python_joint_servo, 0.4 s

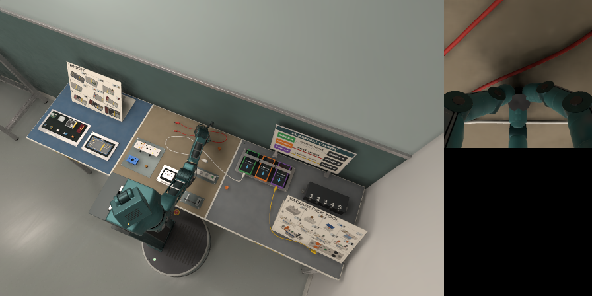R joints -91 51 59 22 -77 146, 30 604 21, 0 0 -100, 59 -81 0, 10, tips 0 -13 152, 12 7 152, -11 6 152. Torso joints 605. Base. Camera 528 -122 1848, -18 36 -91, 92 38 -3
arm.servo_j([-1.585, 0.897, 1.028, 0.391, -1.340, 2.552])
arm.gripper.move(0.010)
arm.move_thumb(0.000, -0.013, 0.152)
arm.move_index(0.012, 0.007, 0.152)
arm.move_middle(-0.011, 0.006, 0.152)
torso.move(0.605)
base.move(0.000, 0.000, 0.000)

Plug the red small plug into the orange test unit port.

arm.servo_j([-1.541, 0.818, 1.208, 0.408, -1.449, 2.554])
arm.gripper.move(0.000)
arm.move_thumb(0.000, -0.007, 0.149)
arm.move_index(0.003, 0.002, 0.147)
arm.move_middle(-0.002, 0.001, 0.147)
